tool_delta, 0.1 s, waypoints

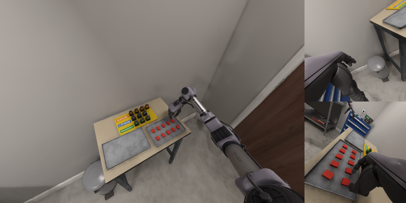R 163 658 500, 0 100 -1, -94 -1 -34, 16, tips 15 25 124, 22 68 125, 5 44 74, -11 40 66, -27 38 59. L -394 663 -90, 0 100 0, 66 0 -75, 96, tips 15 12 123, 26 -105 124, 5 -106 125, -16 -106 122, -40 -102 103. Base. Head -41 45. Camera 722, 0 70 71, 100 0 0

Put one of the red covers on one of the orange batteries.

R500500520500499501501t501501500i500501500m500500500r500500500l500500499 L500500500 B500500500 E503501
